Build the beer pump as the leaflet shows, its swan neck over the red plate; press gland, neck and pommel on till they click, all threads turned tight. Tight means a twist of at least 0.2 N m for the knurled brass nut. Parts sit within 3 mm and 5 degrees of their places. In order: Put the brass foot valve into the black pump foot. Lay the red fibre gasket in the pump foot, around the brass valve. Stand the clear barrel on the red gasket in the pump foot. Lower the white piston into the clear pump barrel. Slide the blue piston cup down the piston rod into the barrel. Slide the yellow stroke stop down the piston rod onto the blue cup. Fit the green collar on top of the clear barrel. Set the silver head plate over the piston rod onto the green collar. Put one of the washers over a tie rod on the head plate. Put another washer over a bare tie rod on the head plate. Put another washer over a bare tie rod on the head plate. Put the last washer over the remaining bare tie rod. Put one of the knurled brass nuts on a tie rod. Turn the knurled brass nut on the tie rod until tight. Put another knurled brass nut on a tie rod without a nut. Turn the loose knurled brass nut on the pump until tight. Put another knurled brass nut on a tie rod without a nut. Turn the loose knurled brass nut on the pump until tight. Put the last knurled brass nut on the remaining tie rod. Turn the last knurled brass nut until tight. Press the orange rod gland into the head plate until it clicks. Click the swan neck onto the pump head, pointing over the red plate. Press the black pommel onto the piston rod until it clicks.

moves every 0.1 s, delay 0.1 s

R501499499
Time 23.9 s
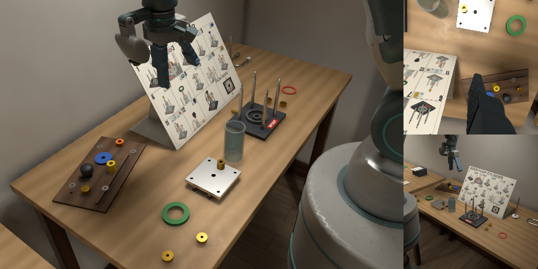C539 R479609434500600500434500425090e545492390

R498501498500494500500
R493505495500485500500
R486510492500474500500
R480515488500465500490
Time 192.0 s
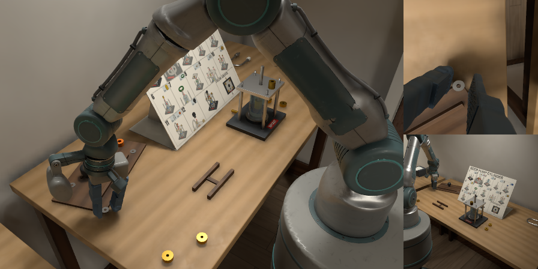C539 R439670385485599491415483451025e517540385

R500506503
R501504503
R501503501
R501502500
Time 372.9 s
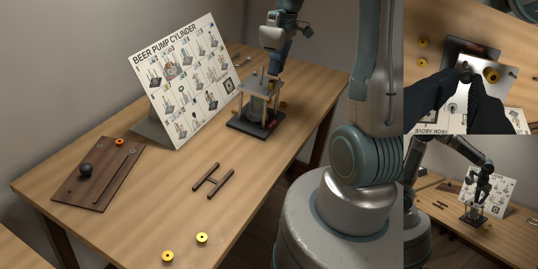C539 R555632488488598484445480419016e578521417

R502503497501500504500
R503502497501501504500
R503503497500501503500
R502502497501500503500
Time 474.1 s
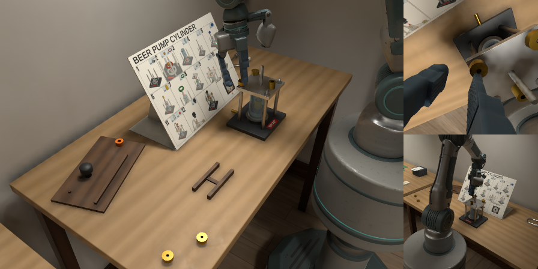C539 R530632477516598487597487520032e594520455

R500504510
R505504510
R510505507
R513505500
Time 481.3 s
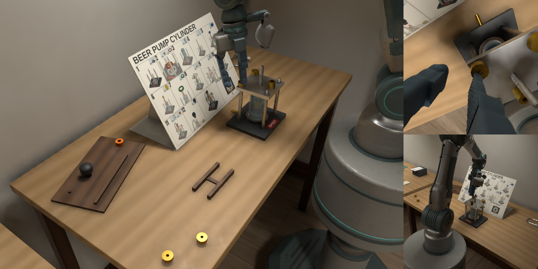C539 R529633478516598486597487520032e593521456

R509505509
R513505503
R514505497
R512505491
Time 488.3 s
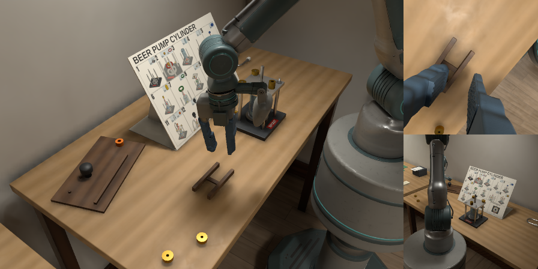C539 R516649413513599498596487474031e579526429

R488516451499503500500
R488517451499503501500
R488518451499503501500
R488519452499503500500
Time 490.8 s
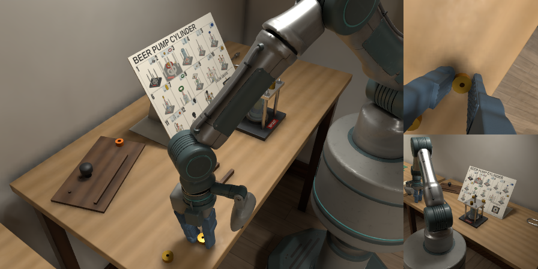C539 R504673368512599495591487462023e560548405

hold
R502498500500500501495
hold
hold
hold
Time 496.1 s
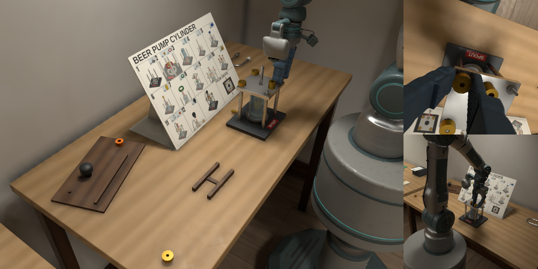C539 R558636484491599489444486418023e623514445

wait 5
R501499500500500500510
R501499500500500500509
hold
hold
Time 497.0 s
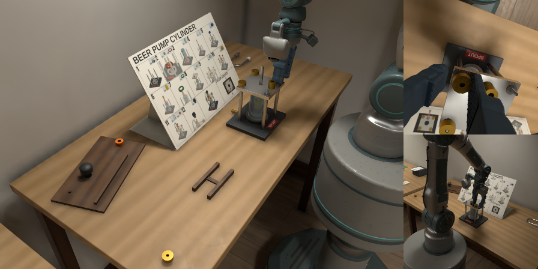C539 R558636484491599489444486418032e623514445

R501496500
R501491499
R501488499
R501488499
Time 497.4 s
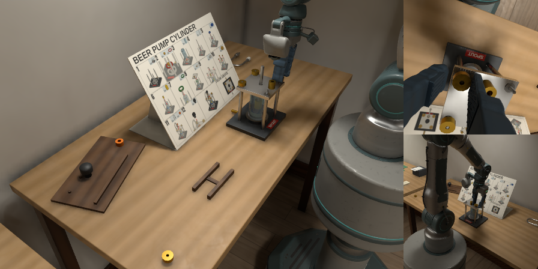C539 R558633484491599489445486418032e624514443

R499491502502501502500
R497495505505501506500
R496498507507500509500
R497499507507500508500
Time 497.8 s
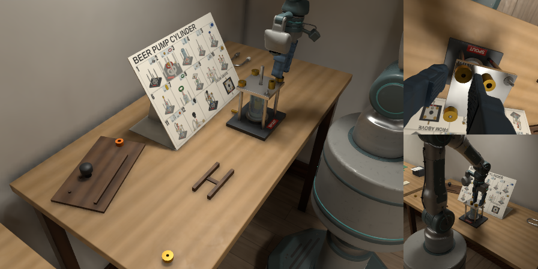C539 R557631486484599495445487418032e628514440

R498501505505500506500
R499507502
R500508500
hold
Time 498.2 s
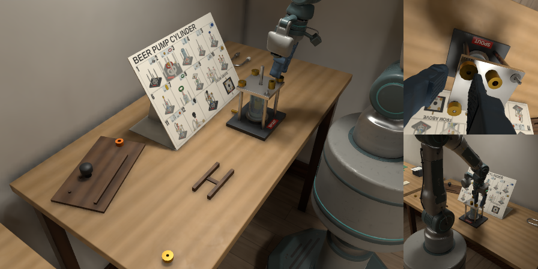C539 R556632488479598499446487417032e629514440

hold
R498504503
R496504507
R498504511
R504504511
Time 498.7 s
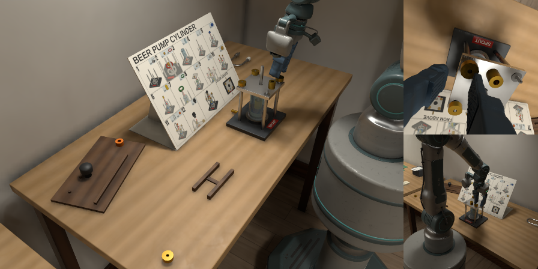C539 R556632489479598498446487417032e628514441

R509505508
R512505503
R511504496
R509504491
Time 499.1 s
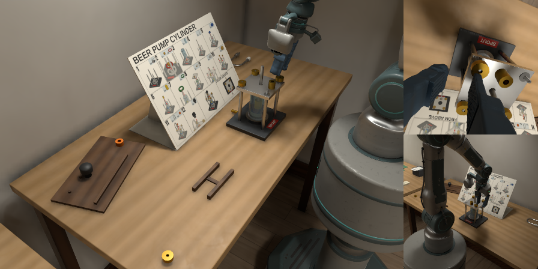C539 R558632491479598499445487417032e629514440

R504504488
R499504487
R493505490
R490505495
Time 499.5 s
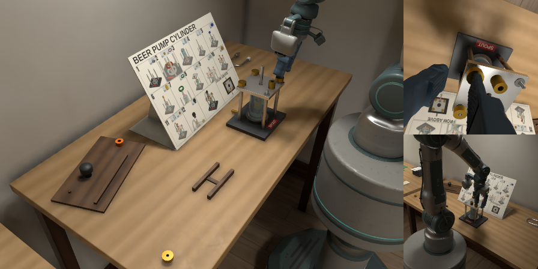C539 R559632488479598499446488417032e630514439

R489504502
R491504508
R496505511
R502505511
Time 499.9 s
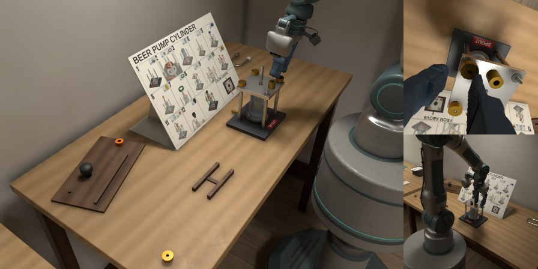C539 R556632489479598498446487417032e627514441

R508505508
R511504503
R512504497
R510504493
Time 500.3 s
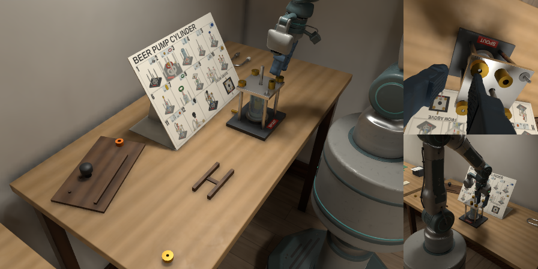C539 R558632491479598498445487417032e628514440

R506504489
R501505487
R494505490
R490505494
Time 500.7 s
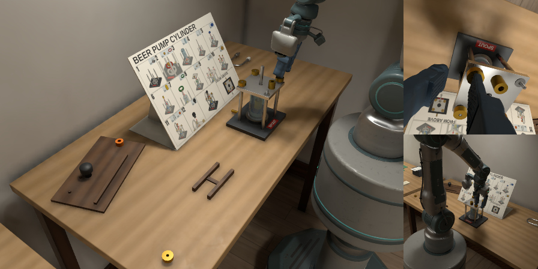C539 R559632488479598499446487417032e630514439

R489505501
R491505506
R495505510
R501505512
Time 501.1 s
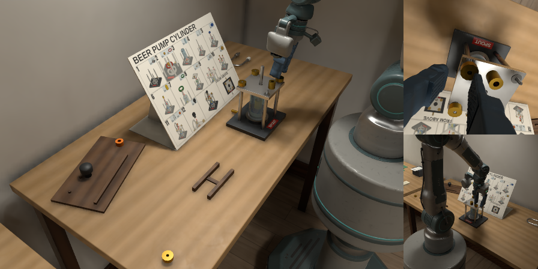C539 R556632489480598498446487417032e627514441

R507505509
R510505505
R511504499
R511504494
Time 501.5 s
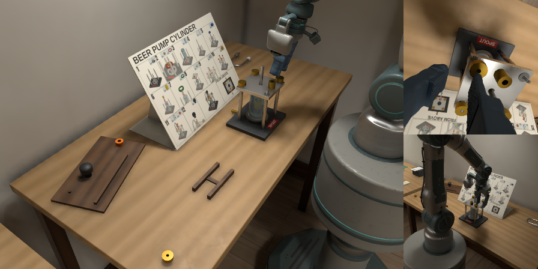C539 R558633491479598498445487417032e628514440

R507504490
R502505488
R496505490
R491505493
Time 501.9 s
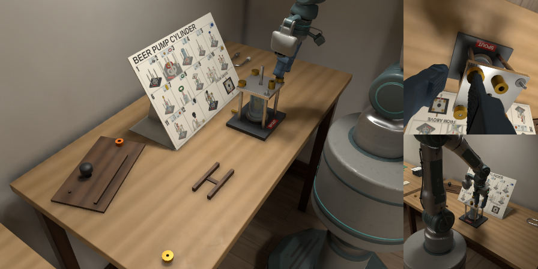C539 R559633489479598499445487417032e630514439

R490505499
R491505504
R494505505
hold
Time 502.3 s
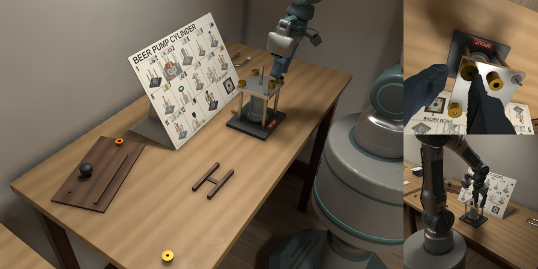C539 R556633488480598499446487417032e628514441

R498504502
hold
hold
hold
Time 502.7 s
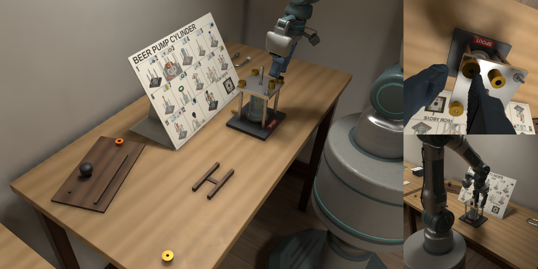C539 R556633489479598498446487417032e627514441

R499504502
R499504506
R501504509
R506504509
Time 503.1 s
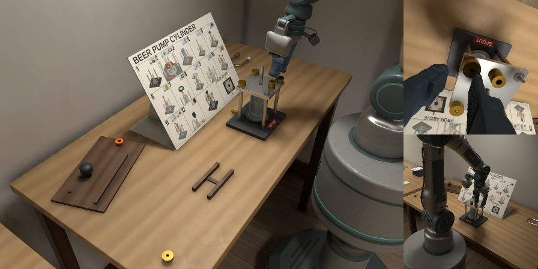C539 R556633490479598498446487417032e627514441

R510504506
R511504500
R510504495
R507504490
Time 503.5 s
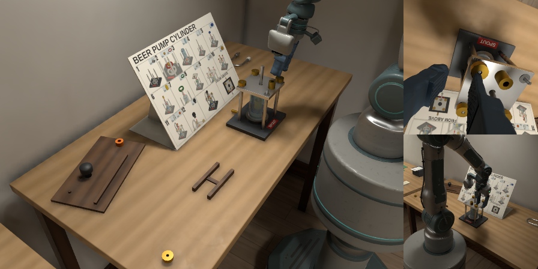C539 R558633491478598499445487417032e629514440

R503504487
R497504488
R491504493
R489504500
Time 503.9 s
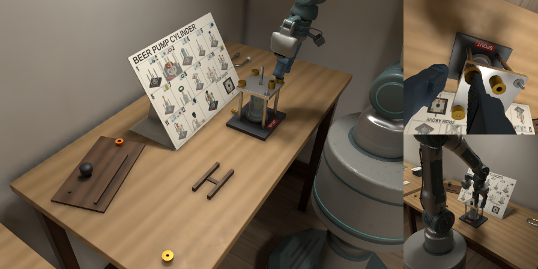C539 R558633488479598499446488417032e630514439

R490504506
R495505510
R500505511
R506504509
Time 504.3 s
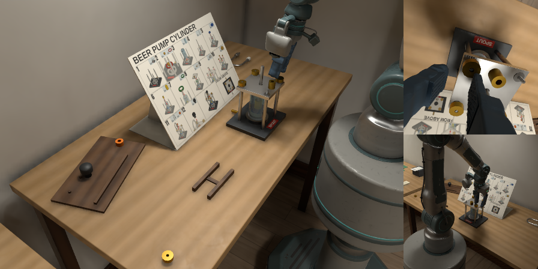C539 R556633490479598498446487417032e627514442

R510504505
R512504499
R511504494
R506504490
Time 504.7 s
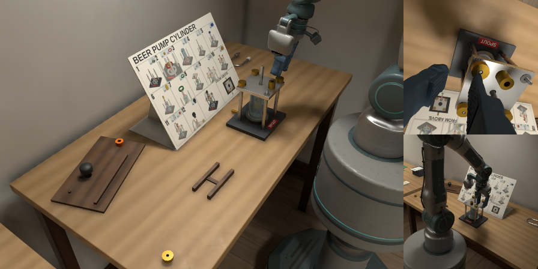C539 R558633491479598499445487417032e629514440

R502504487
R496504488
R491504492
R489504499
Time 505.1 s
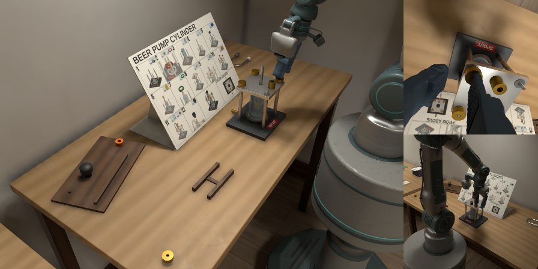C539 R558633488479598499446488417032e629514439

R490505506
R494505510
R500504511
R506504509
